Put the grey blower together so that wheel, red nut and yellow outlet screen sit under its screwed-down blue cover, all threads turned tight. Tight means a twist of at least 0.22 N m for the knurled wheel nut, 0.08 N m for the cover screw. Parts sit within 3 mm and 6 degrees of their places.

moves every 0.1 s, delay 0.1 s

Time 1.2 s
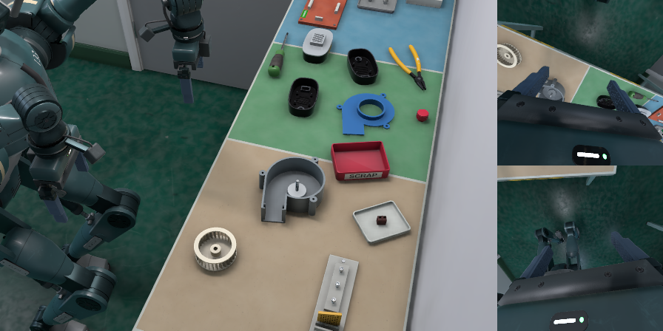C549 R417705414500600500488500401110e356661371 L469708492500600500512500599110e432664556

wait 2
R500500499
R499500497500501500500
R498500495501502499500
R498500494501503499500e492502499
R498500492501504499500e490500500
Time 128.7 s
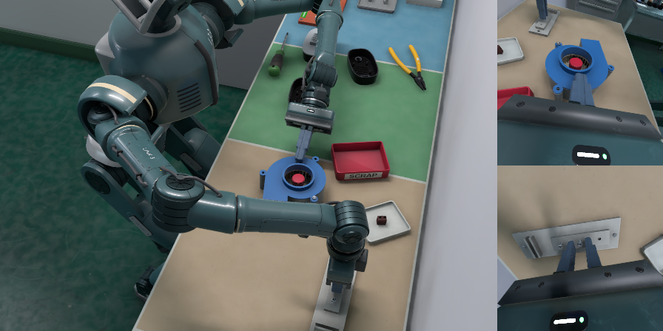C549 R543758394501600501525499597020e469692397 L527750471472544415405500532000e552717591

hold
hold
R500500500500500500495
hold
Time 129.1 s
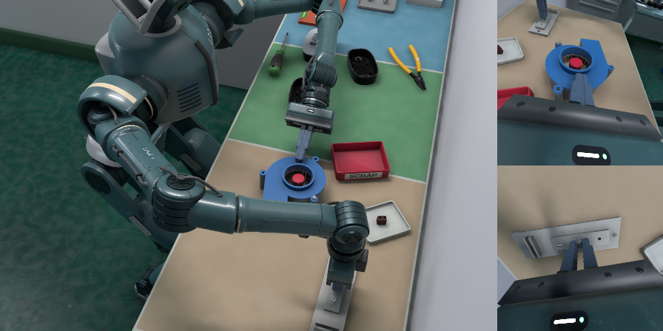C549 R543759395501600501524499597009e469692397 L527750471472544415405500532000e552717591

hold
hold
R500500500500500500497
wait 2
R501497499
R500491500
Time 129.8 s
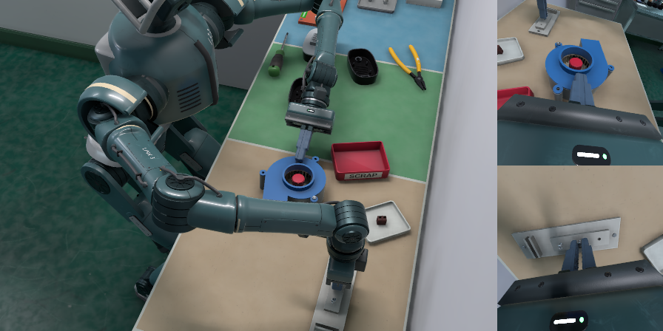C549 R543758394501600501525499597008e469692397 L527750471472544415405500532000e552717591

R499479502500496500500
R497469505500490501500e496483503
R494466513500478501500
R490469521500465500500
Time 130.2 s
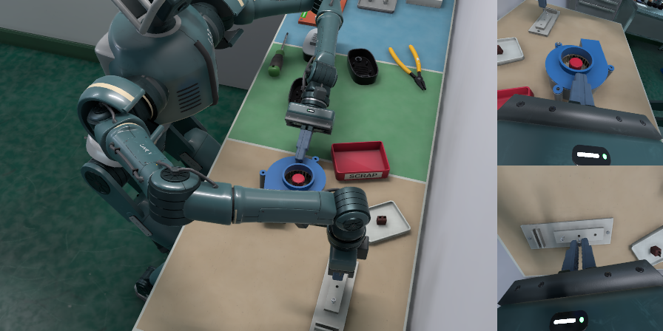C549 R542746397501600501507499600008e467686398 L527750471472544415405500532000e552717591

R487481525500456500500
R485492528500451501500
R485498529501449501500
R485500530501448500500e491498496
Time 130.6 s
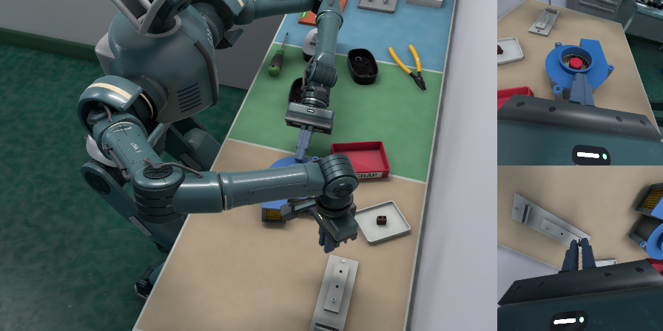C549 R536740409501600501440500580008e462684396 L527750471471544415405500532000e552717591

R484501529500449500500
R484500530500449501500
R485500530500449501500
R485501530501449500500
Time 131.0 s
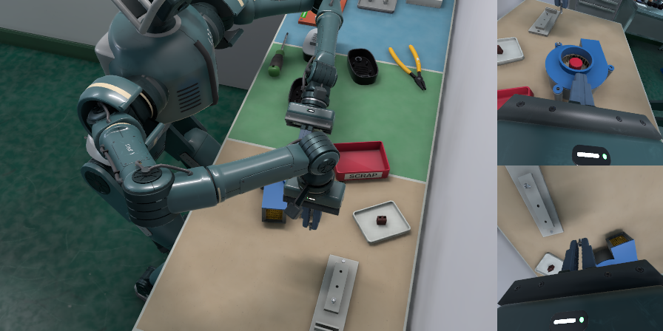C549 R529740421501600501403500525008e459684394 L527750471472544415405500532000e552717591

R485501530501448501500e498500499
R485501529500448501500
R485500529500449500500
R484501529500448500500
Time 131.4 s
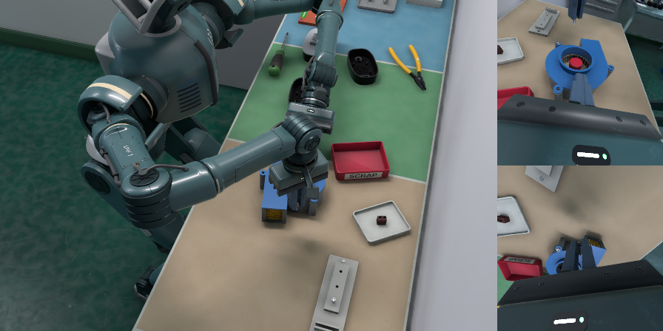C549 R522741435501600501419501441008e459685394 L527750471472544415405500532000e552717591

R484500530500448501500
R485500530500449501500e507500503
R485501530501449501500e508499504
R485500529501448500500e508500504
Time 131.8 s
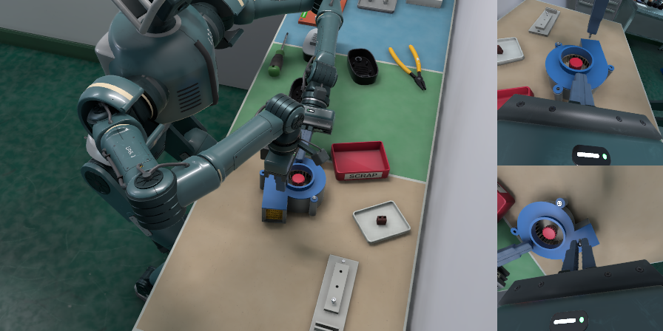C549 R515741448500600501483501401008e462686395 L527750471472544415405500532000e552717591

R485500529500448500500
R486500528500451500500
R487502525500458501500
R490504520500466501500e511501506
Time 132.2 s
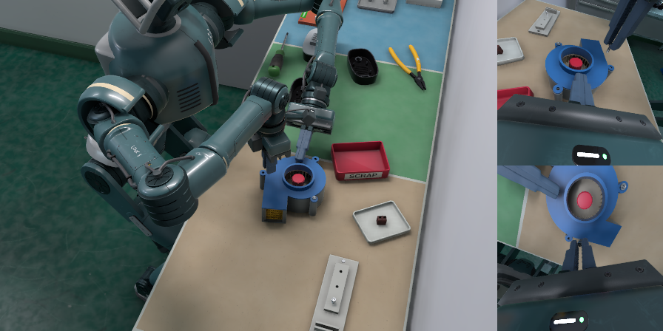C549 R509741459501600501548500412008e466687397 L527750471472544415405500532000e552717591

R494504511500479500500
R498504504501491500500
R500503501
hold
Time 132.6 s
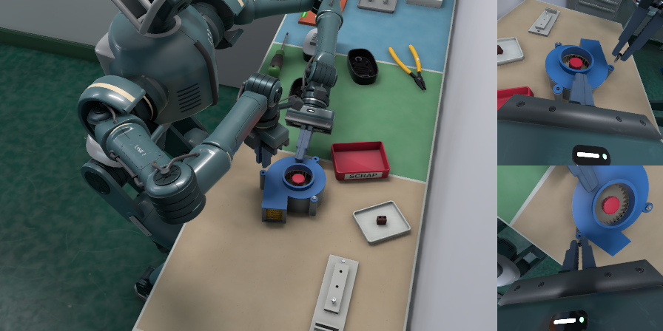C549 R507742463500600501569500428008e469688398 L527750471472544415405500532000e552717591

hold
R500505500
R500510501
R500509501
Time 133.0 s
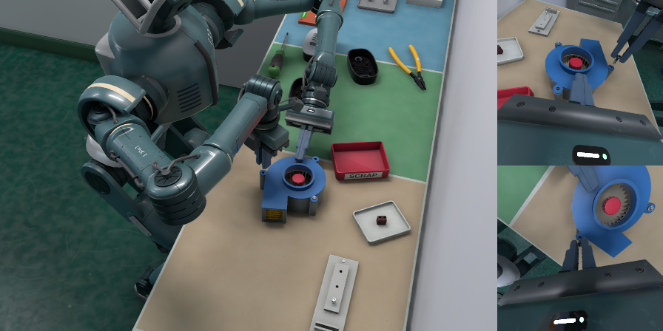C549 R507744463500600501569501428008e469688398 L527750471472544415405500532000e552717591

R500506500
R500505500
R500505500
R501505500
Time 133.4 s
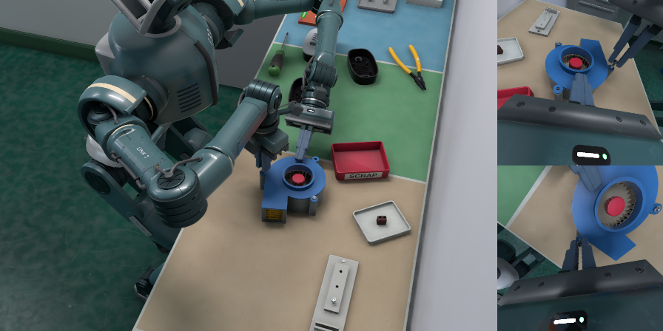C549 R506747464500600501569501427008e470690398 L527750471472544415405500532000e552717591

R501504500
R501503500
hold
R500500500500499500500
